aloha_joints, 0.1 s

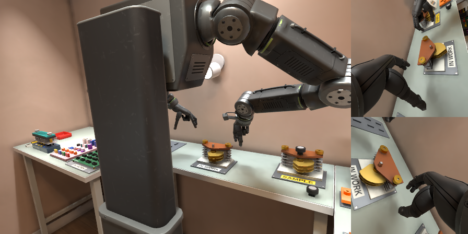R joints 32 53 -76 123 13 -56 54, 387 -127 123, 0 -1 -100, 89 45 0, 44, tips 12 11 104, 20 68 105, 6 68 105, -8 34 55, -18 33 50. L joints 35 58 -66 121 51 -45 5, 403 138 164, 1 0 -100, -57 82 -1, 81, tips 13 10 103, 20 -89 104, 5 -90 105, -8 -34 56, -18 -33 50. Torso joints 881. Base. Camera -468 -364 425, 83 53 -20, 52 -85 -8
[0.606, 1.016, -1.152, 2.105, 0.882, -0.791, 0.087, 1.00, 0.013, 0.010, 0.103, 0.020, -0.089, 0.104, 0.005, -0.090, 0.105, -0.008, -0.034, 0.056, -0.018, -0.033, 0.050, 0.553, 0.928, -1.319, 2.150, 0.234, -0.975, 0.941, 0.55, 0.012, 0.011, 0.104, 0.020, 0.068, 0.105, 0.006, 0.068, 0.105, -0.008, 0.034, 0.055, -0.018, 0.033, 0.050, 0.881, 0.000, 0.000, 0.000]

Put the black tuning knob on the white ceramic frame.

[0.606, 1.015, -1.152, 2.105, 0.882, -0.791, 0.086, 1.00, 0.013, 0.011, 0.104, 0.020, -0.089, 0.105, 0.005, -0.090, 0.106, -0.008, -0.034, 0.056, -0.017, -0.033, 0.050, 0.424, 1.126, -1.287, 2.181, 0.130, -0.829, 1.051, 0.60, 0.012, 0.009, 0.104, 0.020, 0.070, 0.105, 0.006, 0.070, 0.105, -0.008, 0.034, 0.055, -0.017, 0.033, 0.049, 0.881, 0.000, 0.000, 0.000]
